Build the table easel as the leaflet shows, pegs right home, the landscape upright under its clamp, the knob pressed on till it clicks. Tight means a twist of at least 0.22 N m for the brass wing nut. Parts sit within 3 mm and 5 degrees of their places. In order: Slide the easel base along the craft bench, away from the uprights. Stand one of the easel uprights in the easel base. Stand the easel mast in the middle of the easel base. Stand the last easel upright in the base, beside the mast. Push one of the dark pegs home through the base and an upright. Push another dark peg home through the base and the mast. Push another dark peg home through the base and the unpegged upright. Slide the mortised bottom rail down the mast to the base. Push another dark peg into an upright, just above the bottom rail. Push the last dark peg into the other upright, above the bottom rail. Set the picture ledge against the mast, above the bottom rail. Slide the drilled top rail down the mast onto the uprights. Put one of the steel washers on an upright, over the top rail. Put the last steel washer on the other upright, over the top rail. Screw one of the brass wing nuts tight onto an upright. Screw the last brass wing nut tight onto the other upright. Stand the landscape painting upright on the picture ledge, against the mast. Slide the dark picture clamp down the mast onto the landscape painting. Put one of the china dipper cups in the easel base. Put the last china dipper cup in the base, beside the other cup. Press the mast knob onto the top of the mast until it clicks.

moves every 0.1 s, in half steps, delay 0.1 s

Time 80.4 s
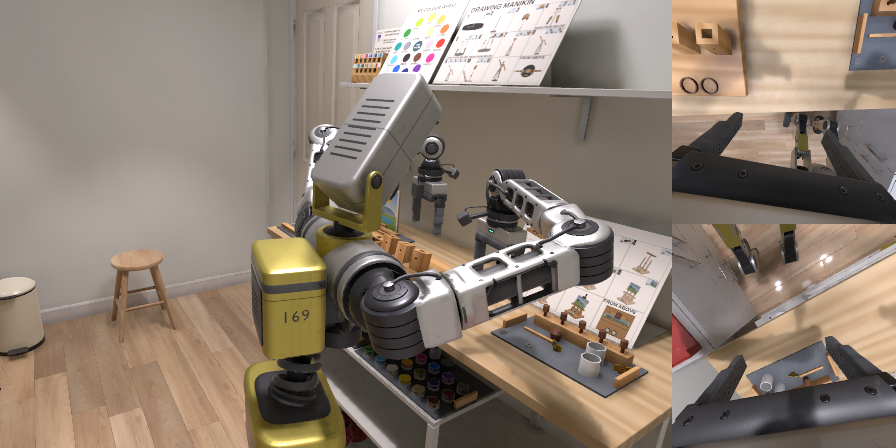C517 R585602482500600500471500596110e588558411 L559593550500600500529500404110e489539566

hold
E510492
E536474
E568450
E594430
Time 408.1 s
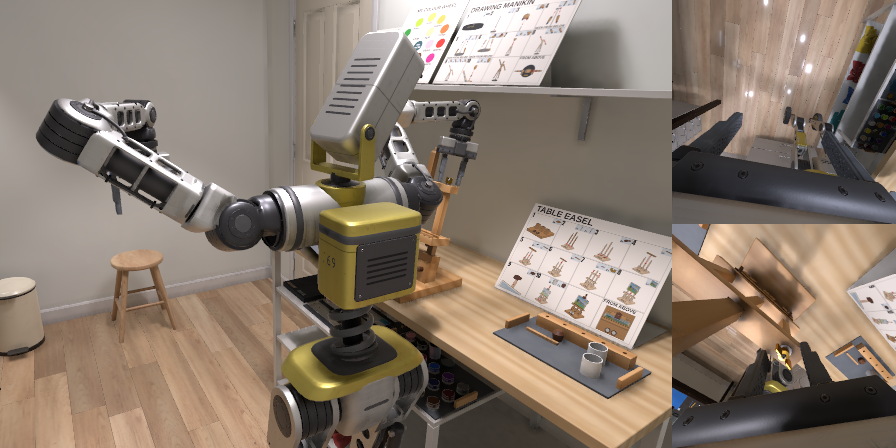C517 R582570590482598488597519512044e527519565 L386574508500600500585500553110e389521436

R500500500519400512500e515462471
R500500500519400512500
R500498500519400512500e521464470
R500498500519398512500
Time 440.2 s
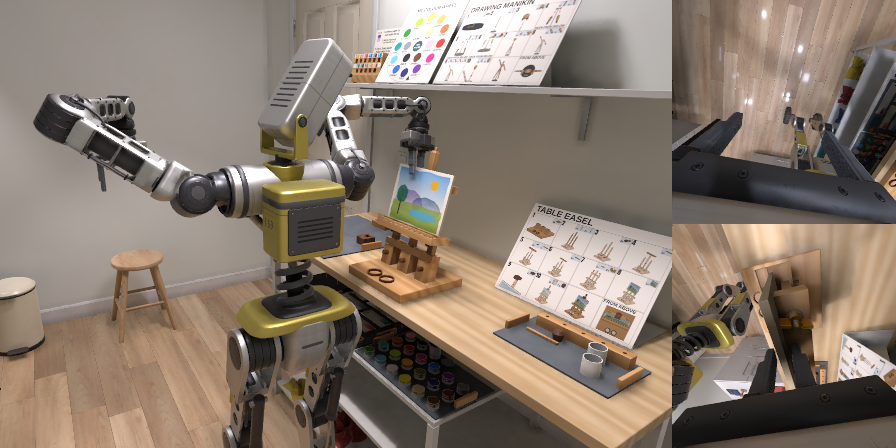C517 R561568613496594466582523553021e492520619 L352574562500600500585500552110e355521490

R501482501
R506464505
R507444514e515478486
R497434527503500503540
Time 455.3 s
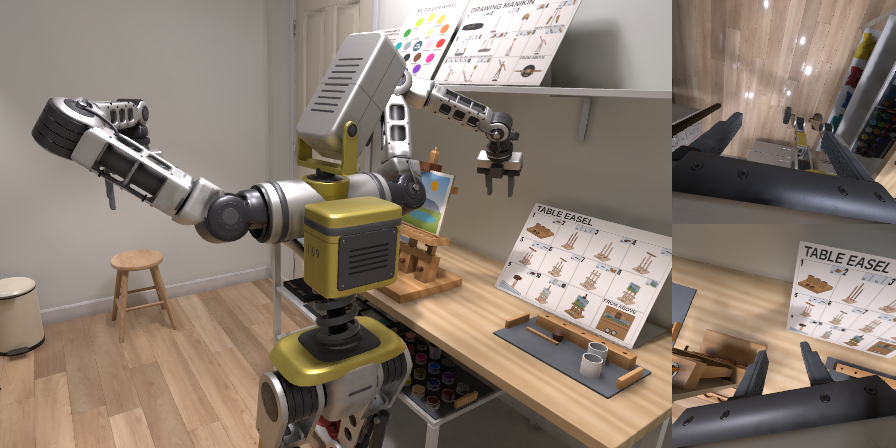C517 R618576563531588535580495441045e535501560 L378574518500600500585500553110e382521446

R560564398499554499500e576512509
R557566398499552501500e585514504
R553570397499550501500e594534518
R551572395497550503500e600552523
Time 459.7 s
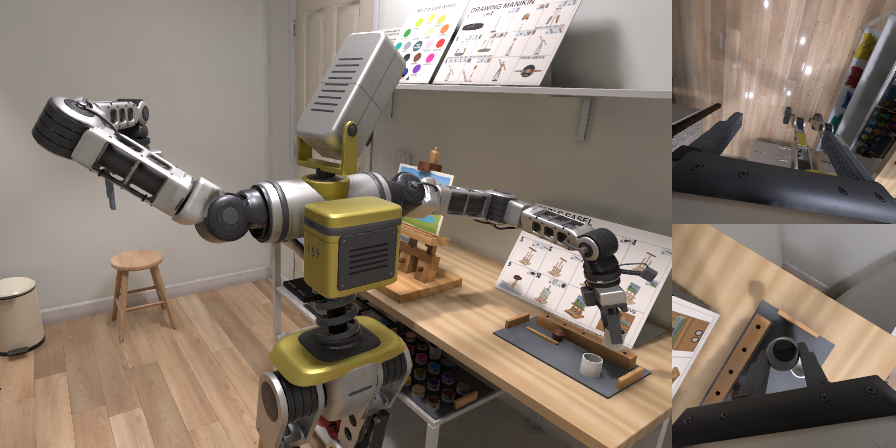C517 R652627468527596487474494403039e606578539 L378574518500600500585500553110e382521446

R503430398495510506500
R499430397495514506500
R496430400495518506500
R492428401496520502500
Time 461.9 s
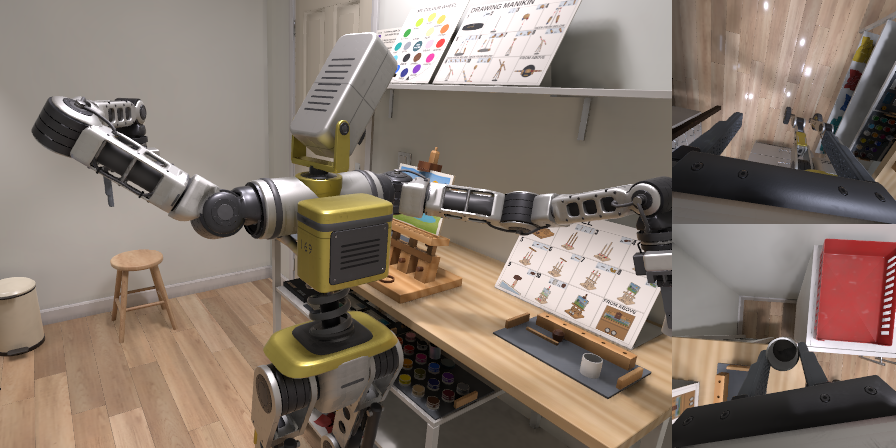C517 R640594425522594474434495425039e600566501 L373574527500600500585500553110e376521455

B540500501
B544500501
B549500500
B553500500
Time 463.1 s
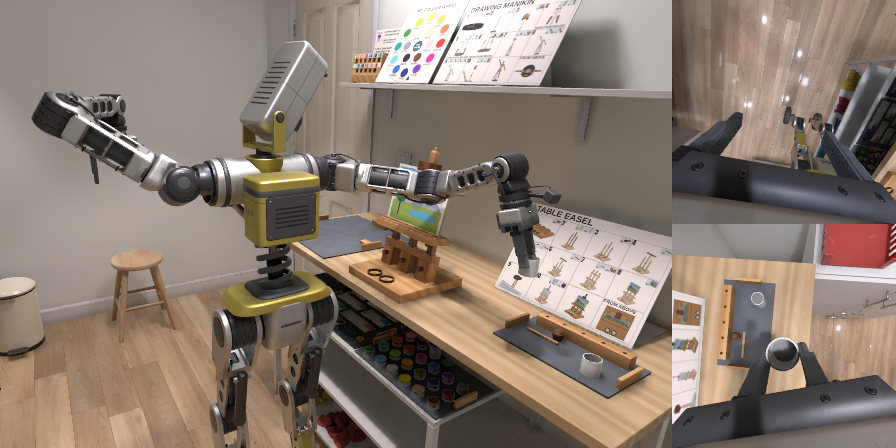C517 R599593491522594474435495424039e559567567 L331574592500600500585500553110e335521519

B573500500
B572500500
B571500501
B570500501
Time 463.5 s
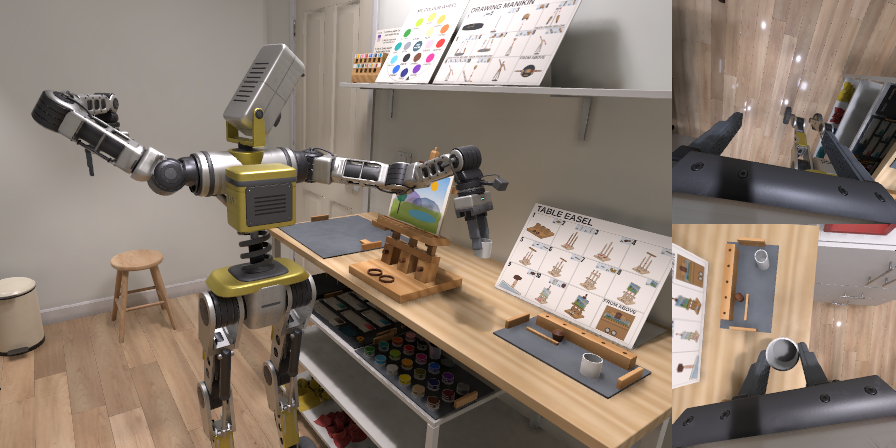C517 R582593519522594474435495424039e542567594 L314574618500600500584500554110e318521546

B569500500
B567500500
B564500500
B560500501
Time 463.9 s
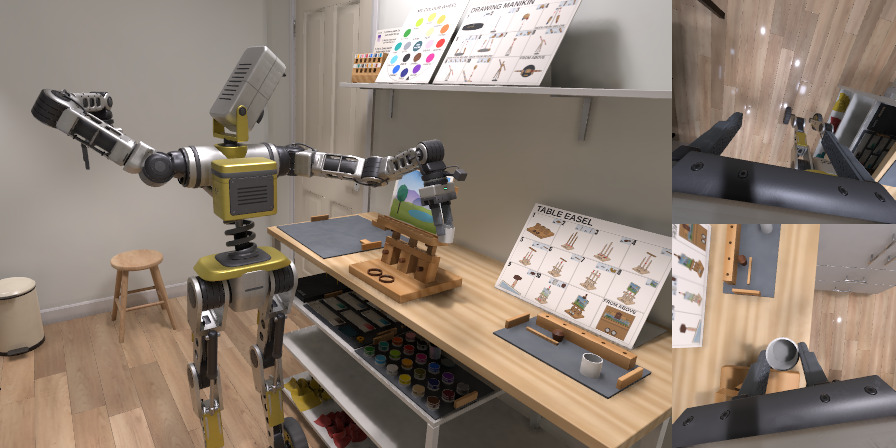C517 R566593544523594474435495424039e526567620 L298574644500600500584500554110e302521571

B556500501
B553500500
B549500500
B544500500
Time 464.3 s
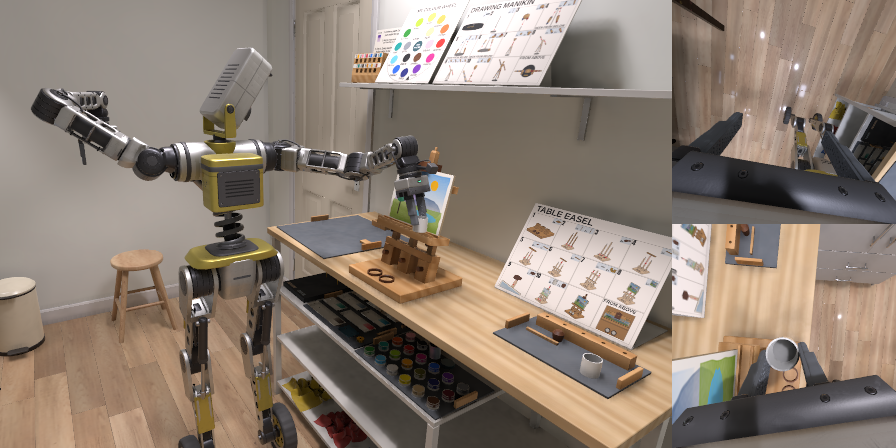C517 R554593564523594474435495424039e513567640 L286574663500600500584500554110e290521591

B538500500
B533500500
B528500501
B523500500
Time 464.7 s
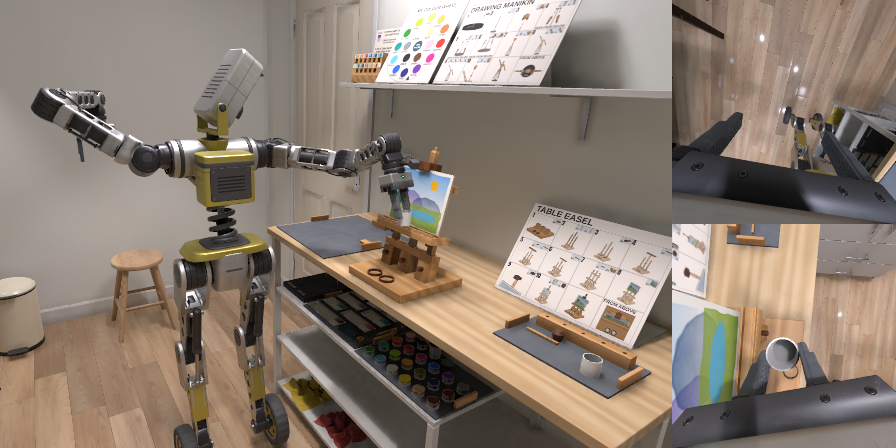C517 R546593577523594474435495424039e505567653 L277574676500600500584500554110e282521604

B517500500
B511500500
hold
hold
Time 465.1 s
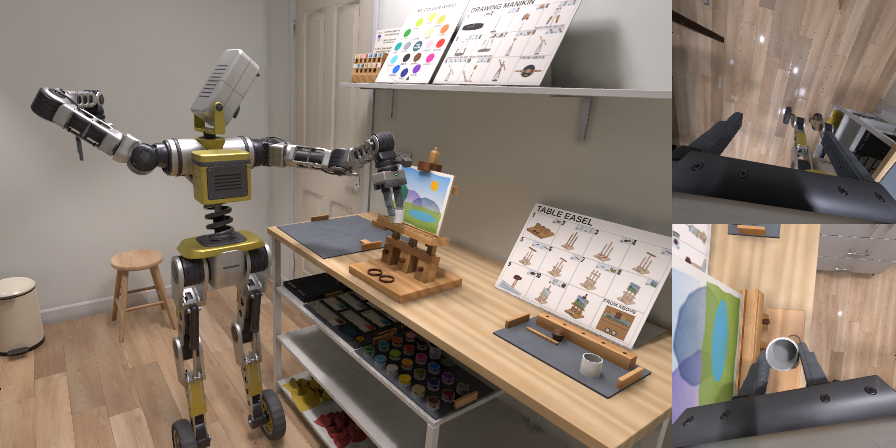C517 R543593581523594474435495424039e502567657 L275574681500600500584500554110e279521608

hold
hold
hold
hold
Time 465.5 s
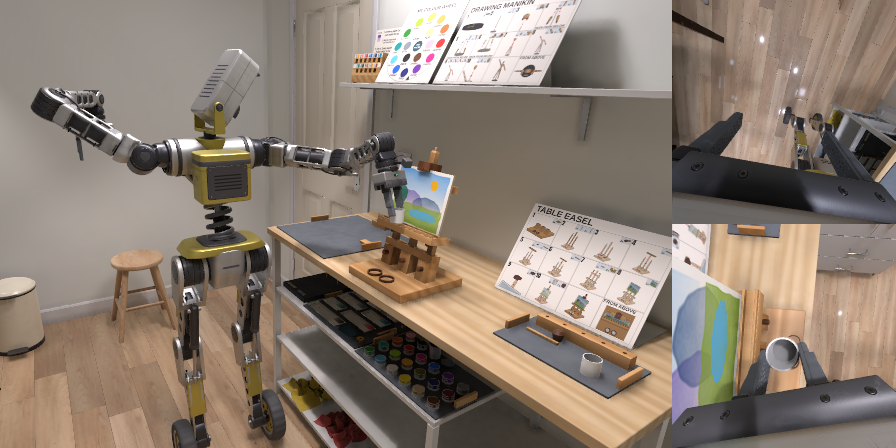C517 R543593581523594474435495424039e503567657 L275574680500600500584500554110e279521608

hold
R489524498501510496500
R476550497504522490500
R471574506504524490500
R467588516504522496500
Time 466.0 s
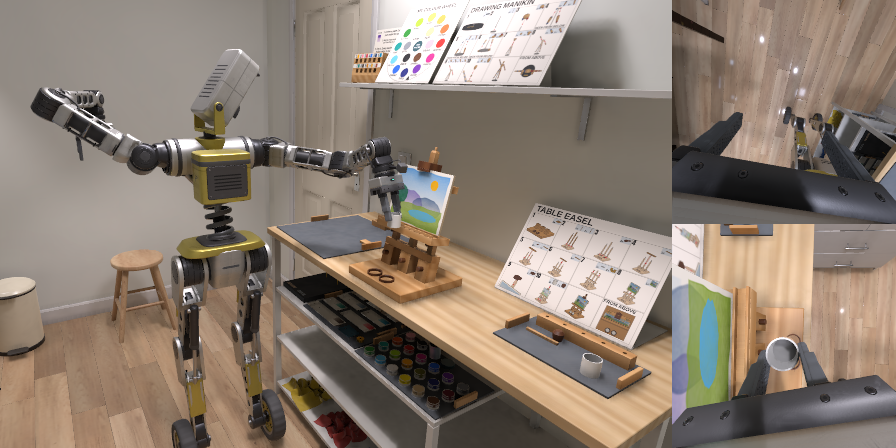C517 R540601581525593474427500431039e504572662 L275574680500600500584500554110e279521608

R466596526503520500500
R467594530501518501500
R473586530500514503500
R477576525502510504500
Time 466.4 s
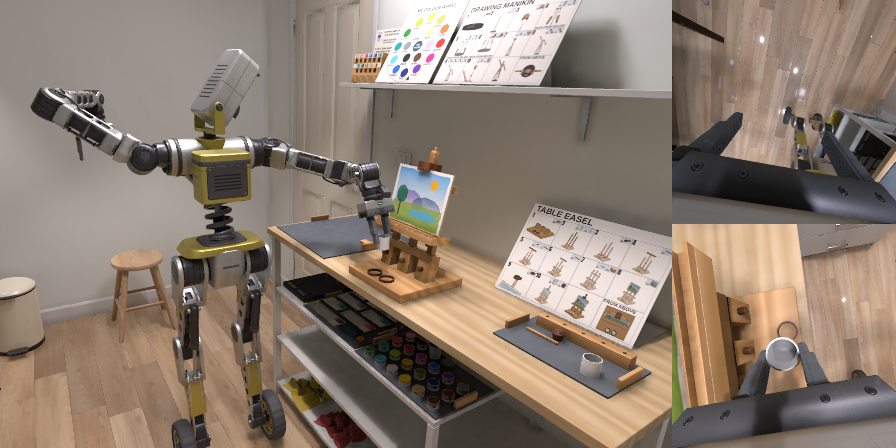C517 R533621586521594472418501442039e504581672 L275574680500600500584500554110e279521608

R487562520502506504500
R495544514
R499522507500502500500
R499506501
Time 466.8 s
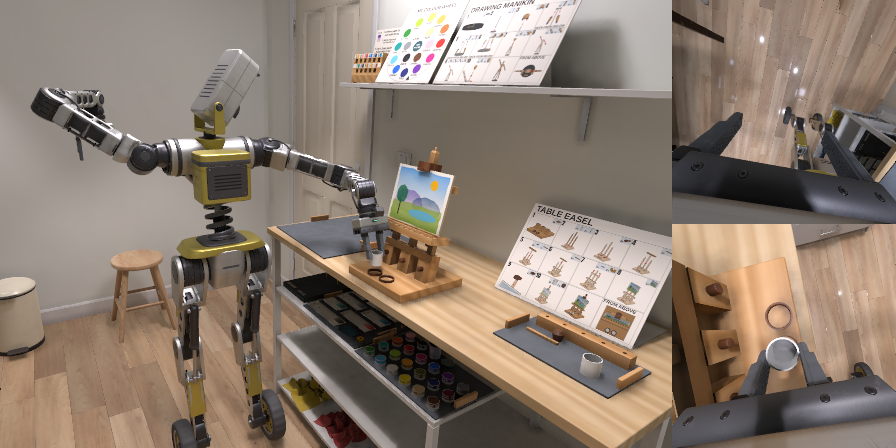C517 R530633590518594472416500446039e504584676 L275574680500600500584500554110e279521608

hold
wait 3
R501500499
hold
hold
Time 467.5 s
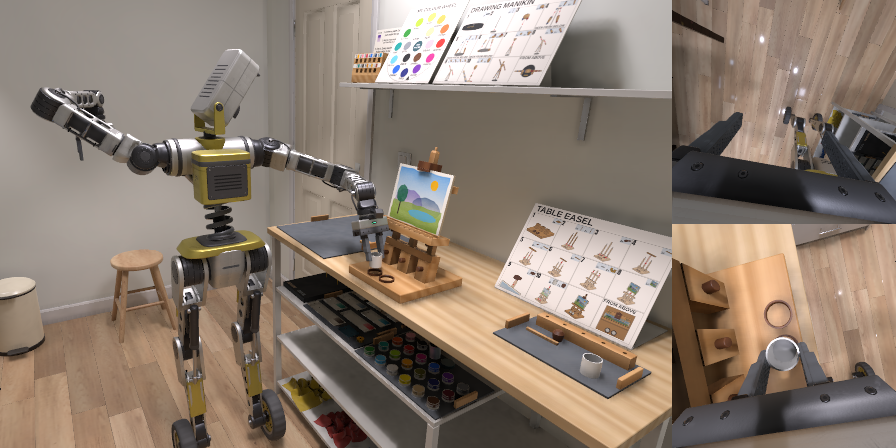C517 R530633590518594472416500446039e504584676 L275574680500600500584500554110e279521608

hold
R500510503
R500522503499500499500
R500524503
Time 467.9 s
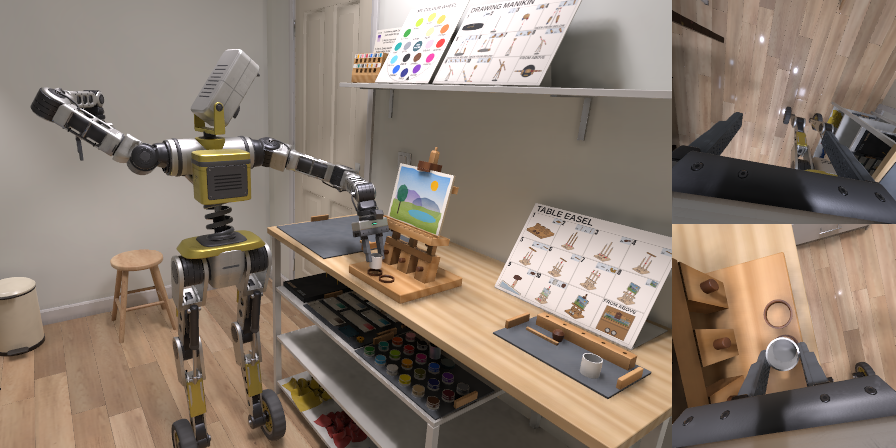C517 R530636590519594471416500446039e504585677 L275574680500600500584500554110e279521608

R499518501
R500516500
R500514500
R500512500
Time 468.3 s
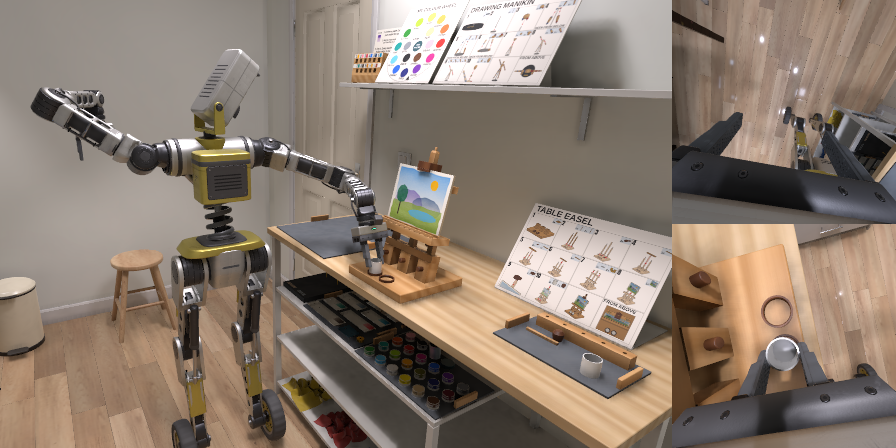C517 R530639591519594471416500446039e503586677 L275574680500600500584500554110e279521608

R500514500
hold
hold
hold
R501504499500500500510
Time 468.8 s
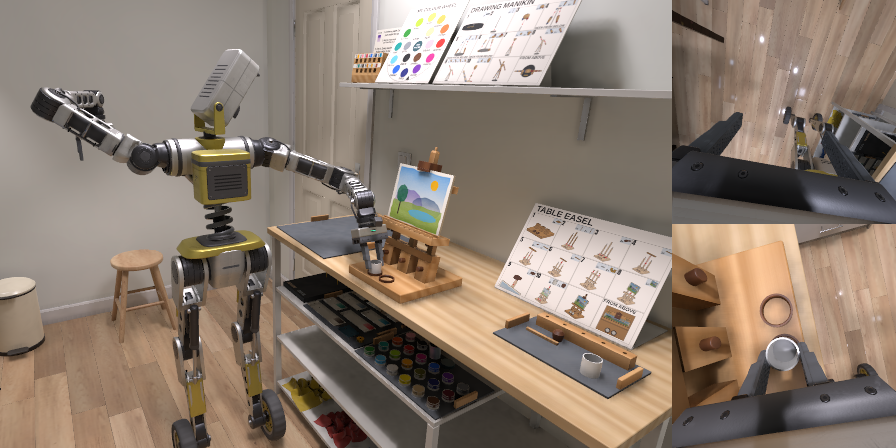C517 R530640591519594471416500446039e503586677 L275574680500600500584500554110e279521608

hold
hold
hold
R500490500
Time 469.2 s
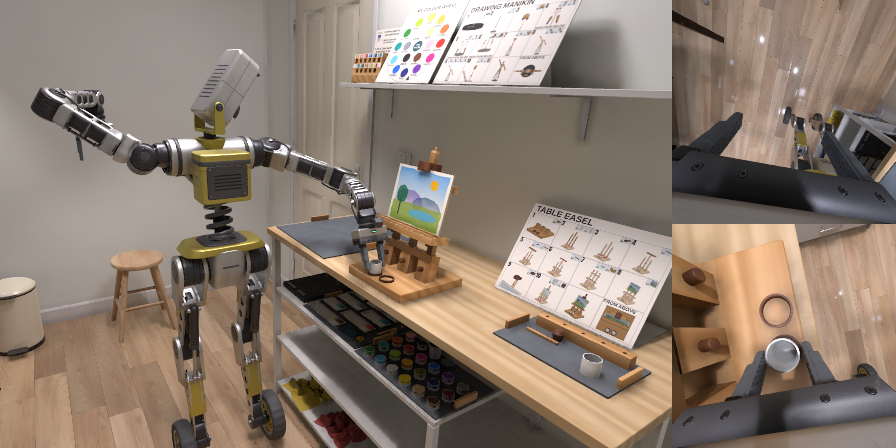C517 R530641590519594471416500446049e503586677 L275574680500600500584500554110e279521608

R500474500
R500450500
R500424497500496500500
R501406484499484501503
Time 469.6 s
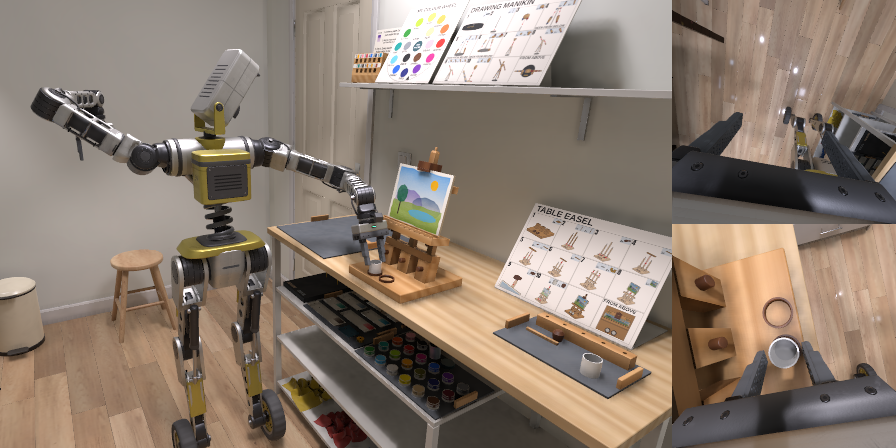C517 R530633590519594471416500446049e504583677 L275574680500600500584500554110e279521608

R503394467497468503500e501474452
R504396457496452504500
R505408456495438506500
R505424462495430506500
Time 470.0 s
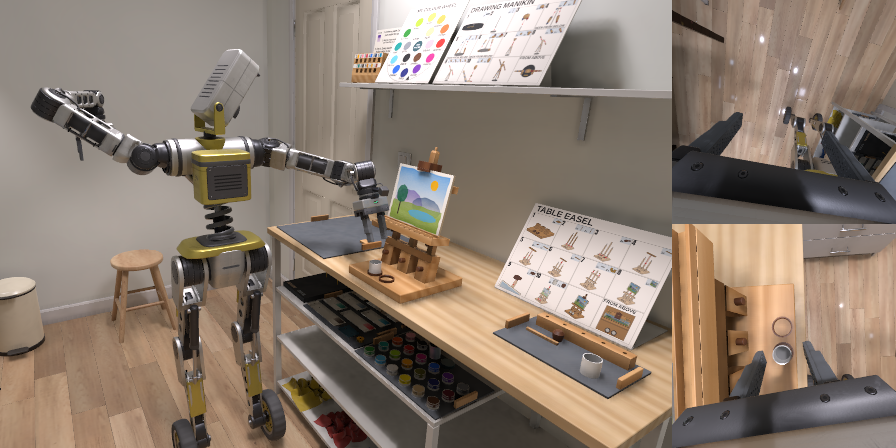C517 R531610583524594474435496424052e504576664 L275574680500600500584500554110e279521608

R505442474493428505500
R504462487493434505500e491462462
R504480498494444503500e496462483
R504490504496462502500
